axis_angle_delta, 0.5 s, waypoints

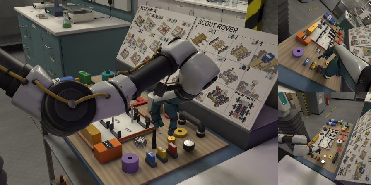R 457 -414 97, 0 0 -100, 32 95 0, 37, tips 15 21 124, 24 73 125, 7 73 125, -10 40 66, -21 39 60. Base. Camera -156 -803 535, 72 56 -42, 62 -79 0

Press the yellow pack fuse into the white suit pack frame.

position: 0.0 0.0 -4.3; rotation: -0.69 -0.72 -0.11 0.2; gripper: 3.6; thumb: 0.0 0.0 0.0; index: 0.0 0.1 0.0; middle: 0.0 -0.1 0.0; ring: 0.0 0.0 0.0; little: 0.0 0.0 0.1
base: 0.0 0.0 0.0
